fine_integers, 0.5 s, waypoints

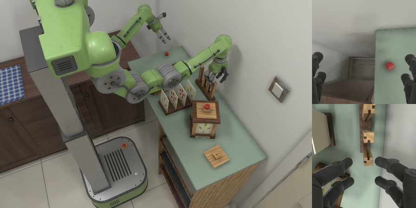R 659 -138 180, 4 -1 -100, 100 0 4, 35, tips 18 -25 147, 18 26 147, -18 26 146, -18 -26 147. L 588 382 169, 53 21 -82, 2 -97 -23, 126, tips 18 74 147, 18 -74 147, -18 -74 147, -18 74 147. Base. Camera -15 -841 1188, 25 55 -80, 91 -42 -1
65922,-13759,17993,21931,22016,276,3488,1842,-2538,14683,1842,2551,14662,-1842,2614,14641,-1842,-2552,14664,58773,38189,16864,-27954,692,-8027,12610,1842,7399,14658,1842,-7407,14654,-1842,-7407,14654,-1842,7406,14655,0,0,0

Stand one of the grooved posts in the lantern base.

66577,-14990,14145,22703,21736,73,3612,1842,-2634,14683,1842,2624,14702,-1842,2618,14680,-1842,-2621,14704,58721,38165,16890,-27952,690,-8038,12610,1842,7401,14657,1842,-7409,14653,-1842,-7409,14653,-1842,7409,14653,-13,-6,-1
